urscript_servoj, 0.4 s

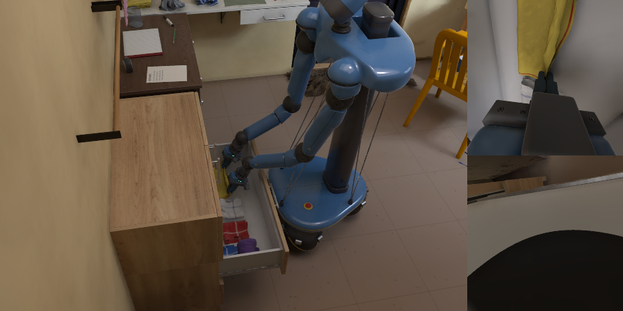R joints -9 1 65 -6 -41 103, 493 -164 341, 44 0 -90, -90 0 -44, 4. L joints -31 10 54 -19 -43 -47, 494 25 342, 44 0 -90, -90 0 -44, 5. Torso joints 401. Base. Camera 755 1520 2124, -13 -70 -71, -98 18 1
servoj([-0.1608, 0.0152, 1.1430, -0.1038, -0.7098, 1.7929]) # right
rq_move(245) # right
servoj([-0.5437, 0.1729, 0.9463, -0.3394, -0.7502, -0.8174]) # left
rq_move(240) # left
set_torso([0.401])
set_base([0.000, 0.000, 0.0000])

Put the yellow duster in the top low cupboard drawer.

servoj([-0.1617, 0.0269, 1.1241, -0.0953, -0.7589, 1.7846]) # right
rq_move(175) # right
servoj([-0.5435, 0.1890, 0.9159, -0.2959, -0.7819, -0.8502]) # left
rq_move(173) # left
set_base([0.000, 0.000, -0.0001])
